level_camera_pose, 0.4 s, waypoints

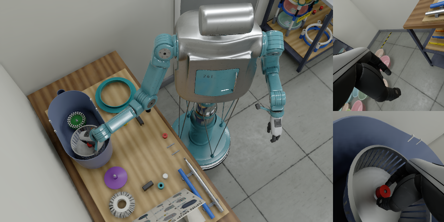R -431 1652 666, 0 100 0, -92 0 39, 18, tips 15 24 124, 16 69 125, 7 44 64. L 502 1587 677, 0 100 0, -17 0 99, 22, tips 15 -21 124, 15 -72 125, 6 -43 74. Base. Camera 1775, -1 89 46, 100 2 0
R392913417500600500408500539018t500500500i500500500m500500500 L625897419500600500483500599022t500500500i500500500m500500500 B500500500

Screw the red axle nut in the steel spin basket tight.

R392913417500600500400500491018t500499500i499502501m500500509 L625897419500600500484500599022
